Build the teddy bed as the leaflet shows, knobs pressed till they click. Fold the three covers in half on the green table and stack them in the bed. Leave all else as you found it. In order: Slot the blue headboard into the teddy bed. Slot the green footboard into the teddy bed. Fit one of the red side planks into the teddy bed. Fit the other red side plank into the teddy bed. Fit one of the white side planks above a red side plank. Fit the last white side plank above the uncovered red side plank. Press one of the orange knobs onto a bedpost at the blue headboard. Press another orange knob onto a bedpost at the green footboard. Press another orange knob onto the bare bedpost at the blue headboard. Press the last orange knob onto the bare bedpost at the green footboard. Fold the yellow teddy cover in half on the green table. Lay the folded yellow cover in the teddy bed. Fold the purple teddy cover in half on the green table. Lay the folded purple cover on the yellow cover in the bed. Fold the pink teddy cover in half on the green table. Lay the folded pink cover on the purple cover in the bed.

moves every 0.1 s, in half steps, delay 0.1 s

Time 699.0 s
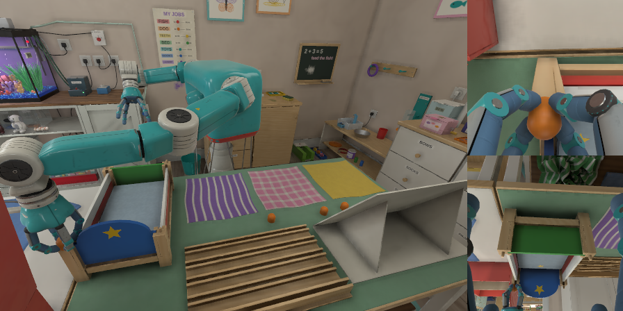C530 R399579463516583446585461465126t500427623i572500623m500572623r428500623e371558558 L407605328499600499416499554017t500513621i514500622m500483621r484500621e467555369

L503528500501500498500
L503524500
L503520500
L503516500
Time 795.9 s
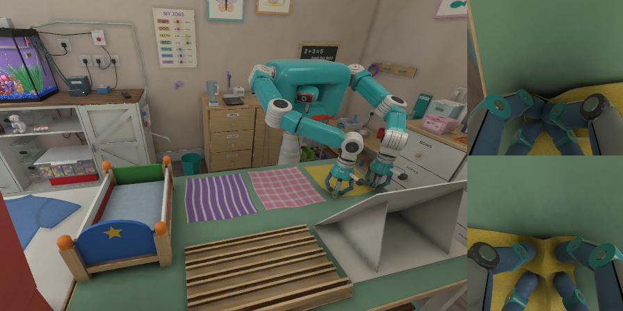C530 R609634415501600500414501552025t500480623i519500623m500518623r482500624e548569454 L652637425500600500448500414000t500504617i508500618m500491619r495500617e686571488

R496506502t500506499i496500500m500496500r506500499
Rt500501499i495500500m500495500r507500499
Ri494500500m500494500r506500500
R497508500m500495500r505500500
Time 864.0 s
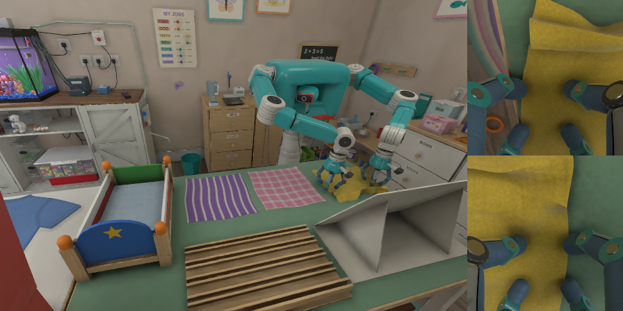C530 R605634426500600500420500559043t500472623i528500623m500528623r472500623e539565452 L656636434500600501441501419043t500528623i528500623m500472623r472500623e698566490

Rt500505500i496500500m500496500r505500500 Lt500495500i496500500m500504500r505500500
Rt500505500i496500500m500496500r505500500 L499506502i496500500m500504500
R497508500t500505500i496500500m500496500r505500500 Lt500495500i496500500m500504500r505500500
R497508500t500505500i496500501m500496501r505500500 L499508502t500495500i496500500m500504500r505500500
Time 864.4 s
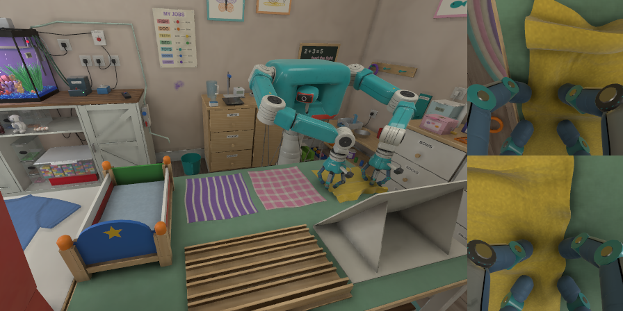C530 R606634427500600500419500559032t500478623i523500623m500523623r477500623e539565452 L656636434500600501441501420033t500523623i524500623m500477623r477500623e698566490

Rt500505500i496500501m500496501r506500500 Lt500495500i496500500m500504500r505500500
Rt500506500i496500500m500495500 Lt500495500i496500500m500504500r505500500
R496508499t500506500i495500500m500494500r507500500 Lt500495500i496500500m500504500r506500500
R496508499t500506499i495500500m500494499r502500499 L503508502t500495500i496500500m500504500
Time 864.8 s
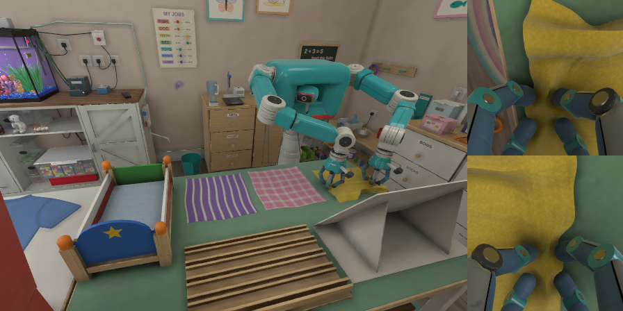C530 R606634427500600500419500559023t500483624i519500623m500519624r479500624e539565452 L656636434500600501441500420024t500517623i520500623m500481623r480500624e698566490

Rt500506500i495500500m500494500 Lt500495500i495500500m500504500r501500499
R496508499t500506500i495500500m500494500 Lt500495500i495500500m500505500r500500499
Rt500506500i494500500m500495500 Lt500494500i495500500m500505500
Rt500500499i494500500m500494500 Lt500494500i494500500m500505500
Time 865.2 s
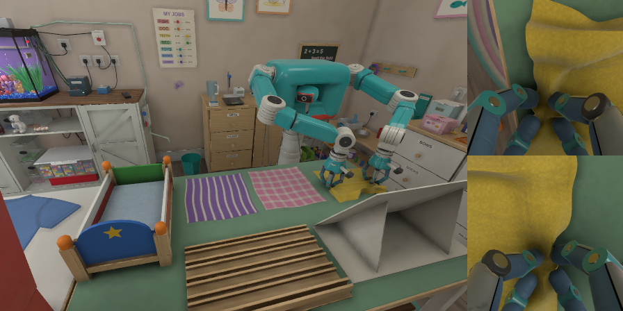C530 R606634426500600500419500559011t500489624i515500624m500513624r481500623e539565452 L656636434500600500441500420014t500512624i516500623m500485623r482500623e698566490

Ri498500499m500494499 Lt500499499i494500499m500505500
R497508500m500493499 Li498500499m500505500
R499506502m500493500 L500508503m500505500
Rm500493502 Lm500505500
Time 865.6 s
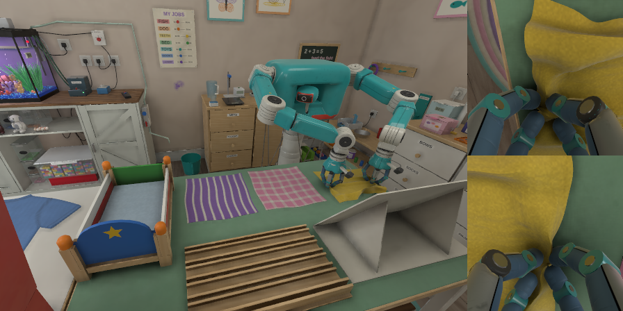C530 R606634426500600500419500559006t500489623i513500624m500507624r481500623e539565452 L656636434500600500441500420007t500511624i514500624m500490623r481500623e698565490

R499506502m500493501 Lm500505500
Rt500508496i489500494m500485492r511500495 Lm500506501
Rt500523485i469500477m500469468r531500479 Lm500507502
Rt500533471i459500457m500460442r543500459 L500508500m500506501
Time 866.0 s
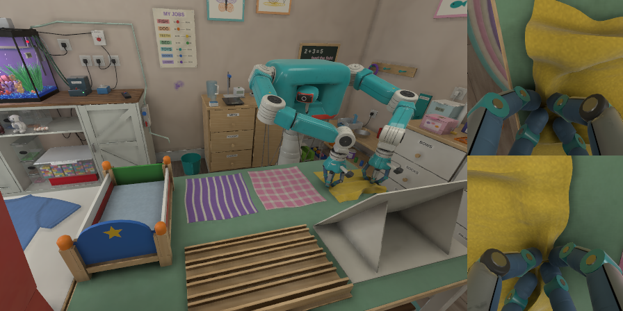C530 R606634427500600500419499559002t500488623i512500623m500503626r482500623e539565452 L656636434500600500441501420003t500511623i514500623m500495624r481500623e698565490

R500506500t500535467i458500451m500459436r541500456 Lt500484491i478500487m500521482r522500489
Rm500459439r538500460 Lt500472478i462500467m500535456r539500470
R497506500i461500453m500459441r536500462 L500506503t500466467i458500451m500536436r543500454
Li462500454m500537441r534500462
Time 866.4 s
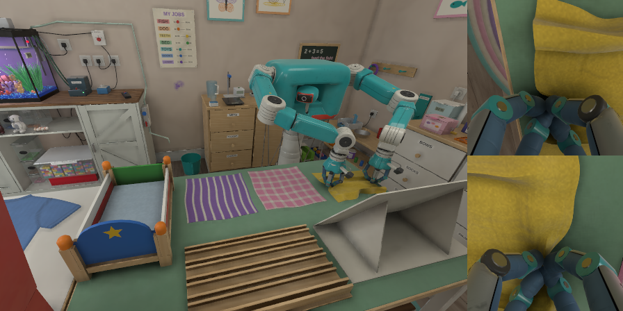C530 R606634427500600501420499559000t500489622i507500620m500502623r490500618e540565452 L656636434500600501441501419000t500508622i507500620m500502623r492500618e698566490

R499506502 L499504502t500468469i462500455m500537444r534500463
L500506500i463500456
L500506500t500469470
R499508502 L499508502
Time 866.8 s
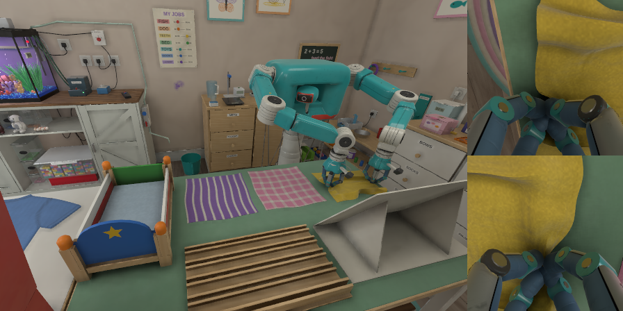C530 R606634426500600500420500559000t500489622i507500620m500502623r490500618e539565452 L656636434500600501441501420000t500507621i506500620m500501622r493500618e698566490

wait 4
R500502500 L500502500t500500502i501500503m500501503r496500505
hold
Lt500499502i500500503
Lt500494500i496500501r502500502
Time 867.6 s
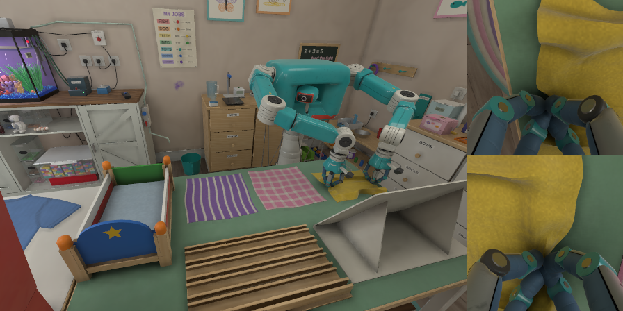C530 R606634426500600501420499559000t500489622i507500620m500502623r490500618e540565452 L656636434500600500441500420000t500510624i510500623m500501625r490500621e698565490

Lt500493499i494500500r504500501
Lt500491498i492500499r505500500
Lt500490498i489500500r507500499
Li488500499r508500499
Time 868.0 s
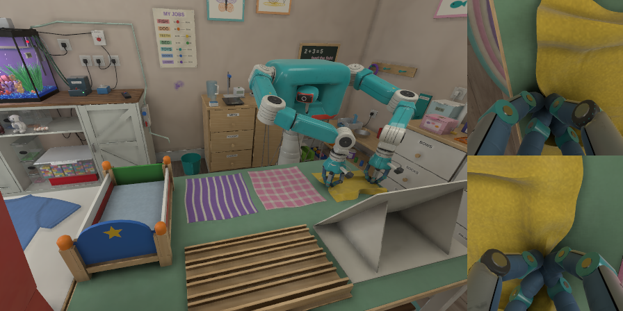C530 R606634426500600501420499559000t500489622i507500620m500502623r490500618e540565452 L656635434500600500441500420000t500509626i510500626m500499626r489500625e698565490

Lt500491497r510500500
Lm500504498r511500499
Lt500485491i478500489m500518490r522500490
Lt500470478i456500466m500541468r536500466
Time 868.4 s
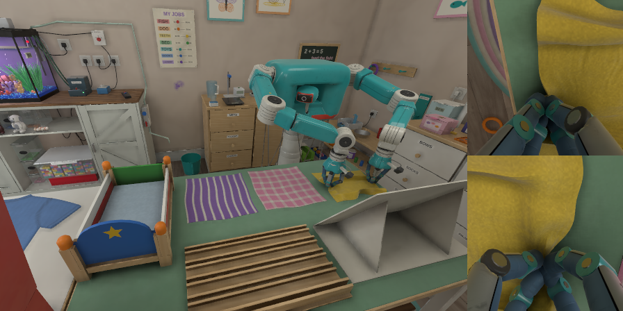C530 R606634426500600501420499559000t500489622i507500620m500502623r490500618e540565452 L656635434500600500441500420000t500506626i508500628m500495627r492500627e698565490

Lt500460461i445500437m500553439r545500439
Lt500460457i445500428m500554430r545500432
Lt500461458r545500435
Lt500461459i446500429r544500436
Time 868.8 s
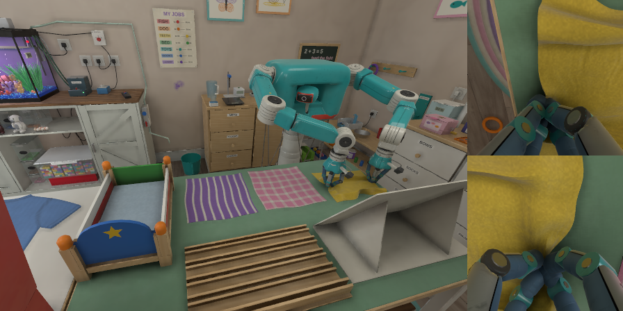C530 R606634426500600501420499559000t500489622i507500620m500502623r490500618e540565452 L656635434500600500441500420000t500503624i506500628m500496627r494500625e698565490

hold
hold
hold
Lr544500437
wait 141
R500502500i462500454m500459442 L502510504t500463462
R500500500t500529475i466500464m500464454r532500471 L502508504t500468469i450500445m500548446r540500450
R500498500t500510491i487500488m500483481r512500492 L502506504t500488487i468500471m500531472r521500478
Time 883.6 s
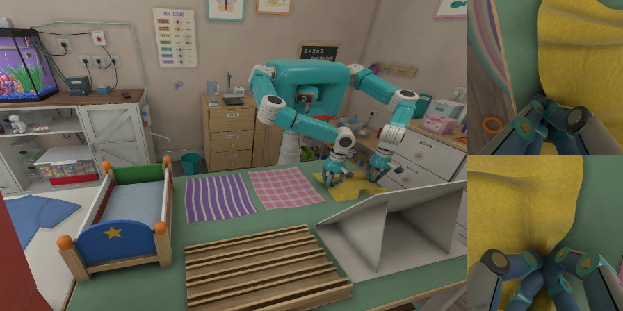C530 R606634426500600501420499559000t500489622i507500620m500502623r490500618e540565452 L656635434500600500441500420000t500503624i506500628m500496627r494500625e698565490

R500496500t500488499i514500501m500514497r488500503 L500504503t500513497i493500488m500506489r491500495
Rt500482501i521500503m500527500r481500505 Lt500523500i523500495m500475497r478500499
R500500503t500480502i524500504m500530501r479500506 Lt500523501i525500495m500471496r479500501
Rt500488502i515500503m500522503r486500504 Li521500499m500475500
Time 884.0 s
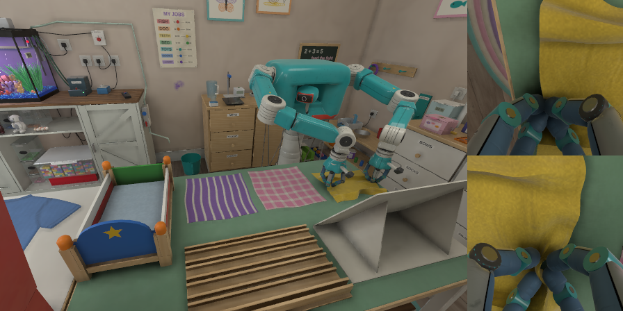C530 R606633426500600501420499559016t500481621i515500620m500510620r483500620e539565452 L656635434500600501441501420004t500513622i509500624m500495622r488500621e698565490

Rt500497501i506500501m500508501r495500501 Li511500501m500487501
Li503500501m500496501
Rt500505499i492500498m500493499r509500498
Rt500511496i483500494m500484495r518500494
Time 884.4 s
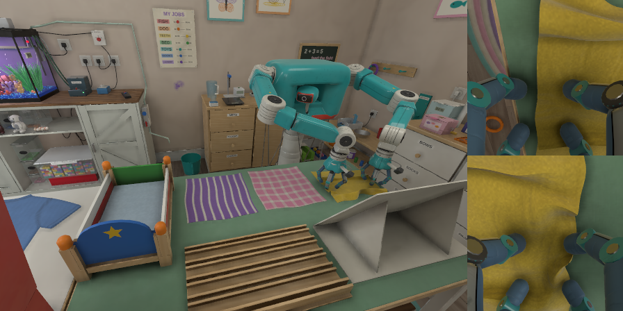C530 R606633426500600501419499559047t500470623i529500623m500530623r470500623e539565452 L656635434500600501441501420044t500529623i529500623m500471623r472500623e698565490

R499500502t500512496i482500493m500483494r519500493 L500500503
R499494502t500507498i490500497m500490497r510500497 L500494503
R499484502t500492503i512500504m500510504r487500504 L500486503
R499476504m500514505 L499476502
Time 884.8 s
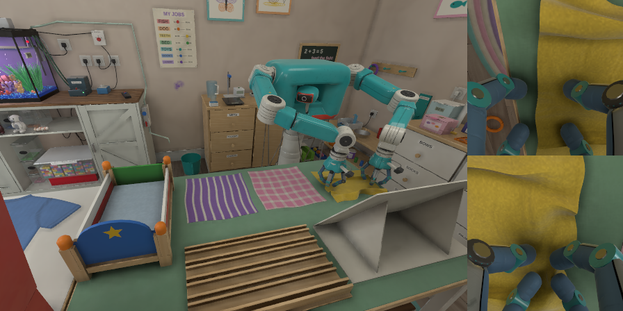C530 R606633426500600501419499559020t500482620i513500618m500515618r487500618e539565452 L656635434500600501441501420045t500529623i529500623m500471623r471500623e699565490

R499482504r486500504 L499482502
hold
L500502503
hold
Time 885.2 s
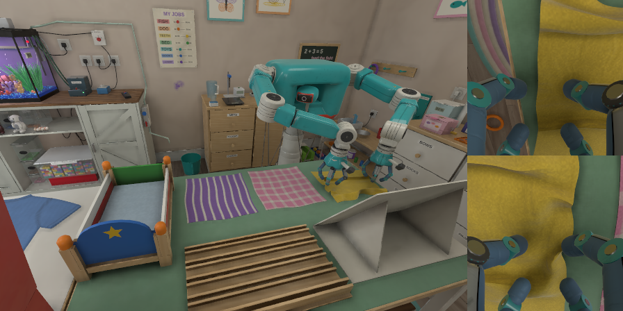C530 R605629427500600501420499559043t500471623i528500623m500528623r472500623e538563451 L656631434500600501441501420045t500529623i529500623m500471623r471500623e699563490

L499500502
R499496504 L498496503
R500488507 L497488505
R499480512 L496480509
R498476516498500499500 L494476513
